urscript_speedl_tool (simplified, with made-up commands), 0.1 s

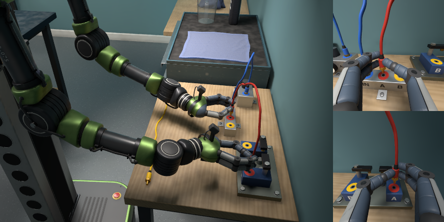R 228 583 560, 98 8 -16, -15 -11 -98, 4, tips 0 6 138, 12 26 147, -12 27 147. L 219 604 799, 99 8 -7, -8 11 -99, 4, tips 0 -4 138, 12 -25 147, -12 -26 147. Base. Camera 688, -1 61 80, 100 1 0

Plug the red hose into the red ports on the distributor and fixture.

right: speedl(in_tool([0.000, 0.000, 0.000, 0.00, 0.00, 0.00]), a=5)
right: rq_move(255)
right: set_thumb([0.000, 0.000, 0.000])
right: set_index([0.000, 0.000, 0.000])
right: set_middle([0.000, 0.000, 0.000])
left: speedl(in_tool([-0.027, 0.005, 0.003, 0.00, 0.00, 0.00]), a=5)
left: rq_move(255)
left: set_thumb([0.000, 0.000, 0.000])
left: set_index([0.000, 0.000, 0.000])
left: set_middle([0.000, 0.000, 0.000])
set_base([0.000, 0.000, 0.00])
